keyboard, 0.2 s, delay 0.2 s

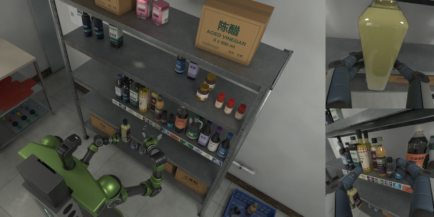R 44 1316 1012, 15 0 99, 99 0 -15, 79, tips 0 -49 145, 12 47 147, -12 48 147. L -168 1672 1228, 57 26 78, 80 0 -59, 51, tips 0 33 144, 12 -35 146, -12 -35 146. Base. Camera 2442, 6 74 67, 100 -8 0

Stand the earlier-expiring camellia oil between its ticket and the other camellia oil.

R> a21 f1 s12 q8 L> a5 r26 s23 e8 x15
